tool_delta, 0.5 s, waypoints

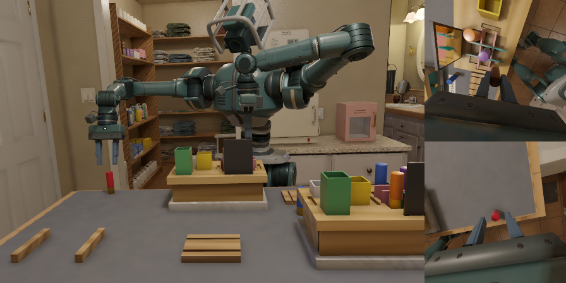R -362 243 1013, -2 97 -26, -100 0 7, 41. L 104 157 955, 0 100 0, 6 0 100, 21. Base. Camera 365, -1 18 98, 100 4 0

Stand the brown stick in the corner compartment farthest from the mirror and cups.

R500500500499498500500 L500500537499501500480 B500500500
